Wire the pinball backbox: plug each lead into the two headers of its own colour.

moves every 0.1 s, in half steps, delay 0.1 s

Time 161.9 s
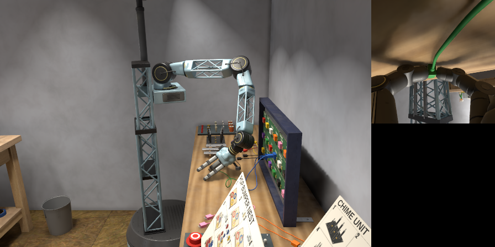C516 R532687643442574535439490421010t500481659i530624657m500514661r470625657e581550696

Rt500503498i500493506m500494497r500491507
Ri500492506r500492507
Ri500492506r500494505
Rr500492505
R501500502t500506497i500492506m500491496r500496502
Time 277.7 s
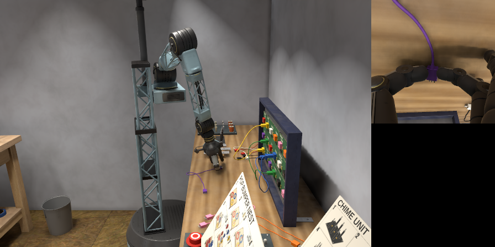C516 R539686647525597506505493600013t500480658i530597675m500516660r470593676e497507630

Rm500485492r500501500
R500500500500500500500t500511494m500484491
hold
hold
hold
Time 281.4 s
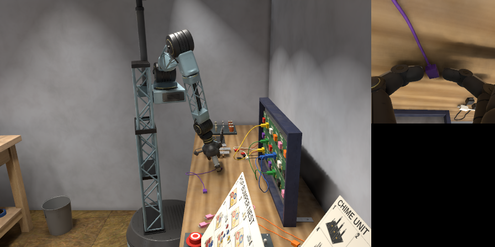C516 R540687647530595509488494599029t500472658i530625657m500525660r470622660e489510627

R500502500503468488500
R499502498504468490500
R500502500504468490500
R503502497504470490500e409548480
R503504497503480492500
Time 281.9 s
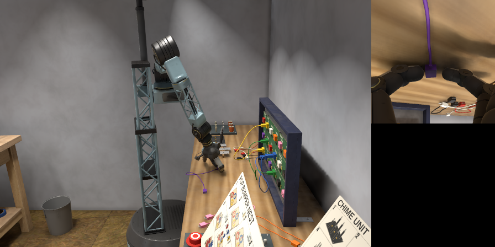C516 R540687647534592521459494591029t500472658i530625657m500525660r470622660e469519621

R502504495
R504502498502498499500
hold
hold
R501500502
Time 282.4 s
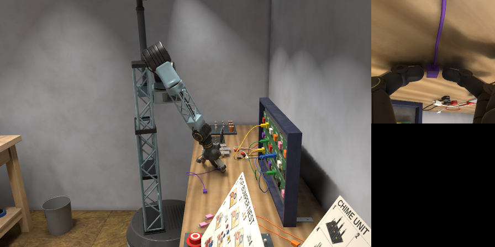C516 R540688646534591525453493588029t500472658i530625657m500525660r470622660e464522620

hold
hold
hold
R501500502
hold
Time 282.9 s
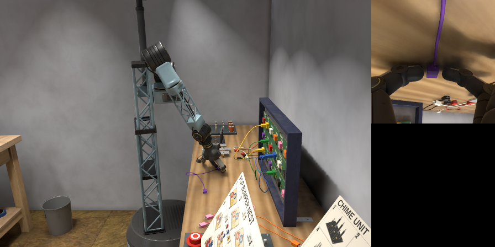C516 R541688646535590525453493588029t500472658i530625657m500525660r470622660e465523620

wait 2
Rt500504500m500497500r500503497
Rt500505500m500495500
Rt500505500
Rt500504500m500495500
Rt500503500m500495500
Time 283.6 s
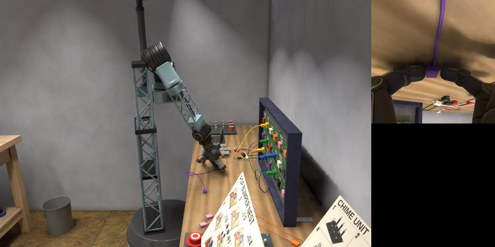C516 R541688646534590525453493588021t500477658i530625657m500521660r470621660e465522620

Rt500503500m500495500
Rt500499500m500499500
Rt500500498i500498501m500497498r500502498
Rt500501498i500494505m500496497r500498502
Rt500504498i500492506m500495498r500495504
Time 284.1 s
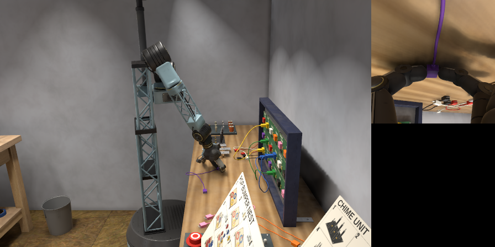C516 R541688646534590525453493588017t500477658i530623659m500518660r470620661e465522620

Ri500492506r500494504
Ri500492506r500494504
R500502500i500492506r500494504
Ri500492506r500492505
Rm500495498r500492505
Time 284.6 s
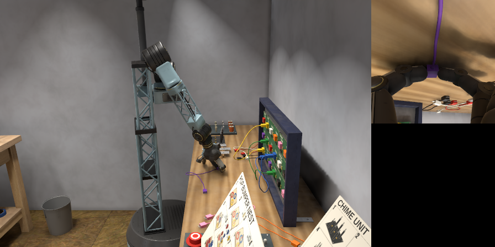C516 R540688647534591526454492588016t500479658i530618663m500517660r470611667e465523620

hold
Ri500492506r500494503
R500500500t500505498m500491496r500497502
R499494498t500508496m500486493r500497501
R499482498t500510495m500485491r500496502
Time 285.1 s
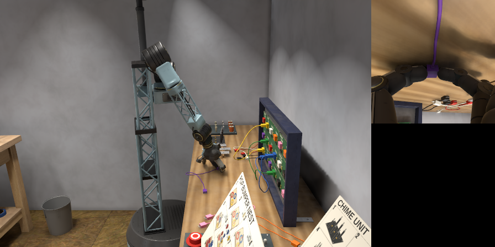C516 R540688647534591526454492588015t500479658i530616664m500517660r470603673e464522620

R497468499497502497500i500492505m500484492r500495502
R503450507498506496500t500511495i500492505r500495502
R514434518499510498500i500492505r500496502
R527424528502516499500i500492505
R539418536502522499500
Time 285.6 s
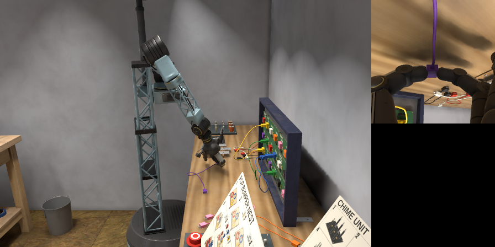C516 R542676648536590523458494591013t500479658i530604672m500516660r470596675e465509625

R545416540501524497500
R549414538501526497500
R556422531503526497500
R568432517503526497500
R579442502503524497500
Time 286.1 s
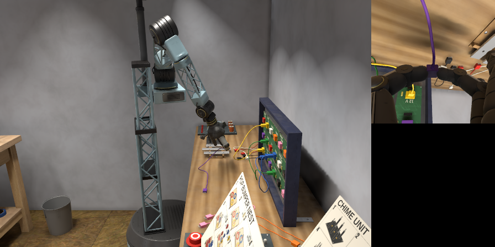C516 R555655657542589515480493598013t500479658i530600675m500516660r470596676e478488636

R589450489501524497500
R590456482501524497500
R586464483501520497500
R577474487502514499500
R570486490500508500500
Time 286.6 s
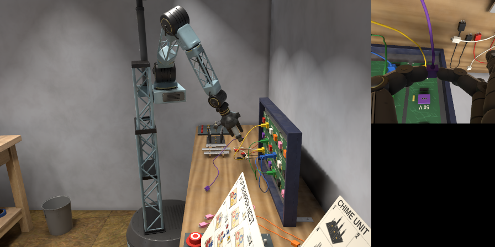C516 R577644653546588508499492600013t500479658i530600675m500516660r470596676e492480645

R562492493
R553498497
R540498496
R524500496
R513500499
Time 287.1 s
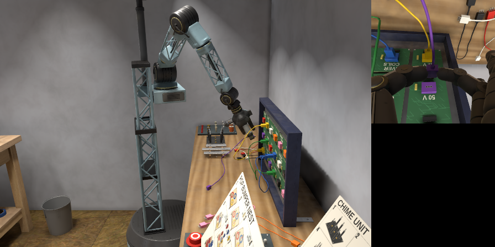C516 R590642652546588507502492600013t500479658i530600675m500516660r470596676e501481647

R503500501499500498500
hold
hold
hold
R500500500
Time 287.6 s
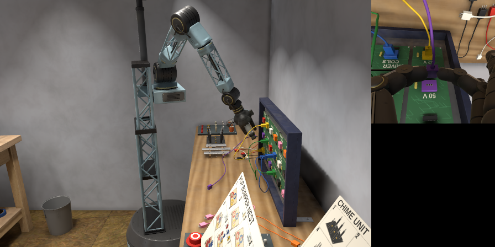C516 R591643652547588506501492600013t500479658i530600675m500516660r470596676e501481647

hold
R499500498
hold
hold
hold
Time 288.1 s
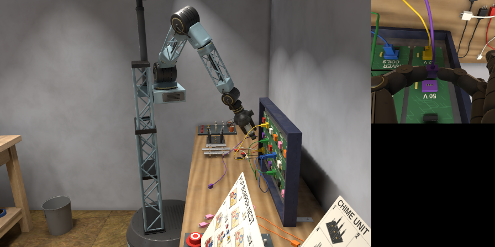C516 R591643652547588506501492600013t500479658i530600675m500516660r470596676e501481647

hold
hold
hold
hold
Rt500510495i500504497m500484491r500505498
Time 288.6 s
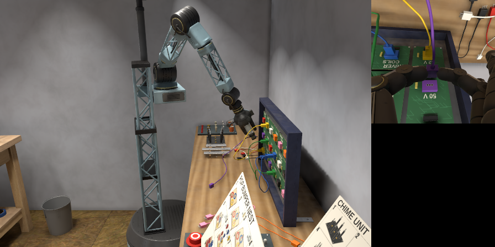C516 R591643652547588506501492600013t500479658i530600675m500516660r470596676e501481647

Ri500510494r500510495
Rr500510495
Ri500510494r500510494
Ri500509493r500510494
Ri500509493r500510494
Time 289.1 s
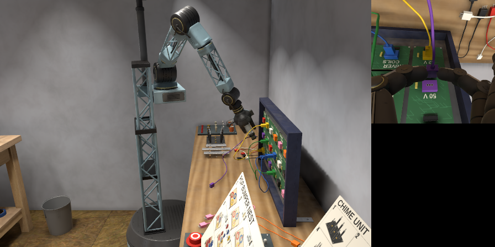C516 R591643652547588506501492600013t500479658i530611668m500516660r470607670e501481647

Ri500509493r500509493
Ri500509493r500508494
hold
hold
R508494499501502502500
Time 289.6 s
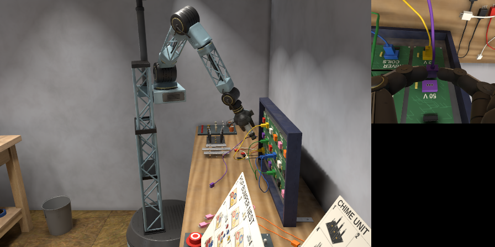C516 R591643652547588506501492600013t500479658i530623659m500516660r470621661e501481647

R517490499502502504500
R523490499502502506500
R524494501
R521496498501502502500
R517498499
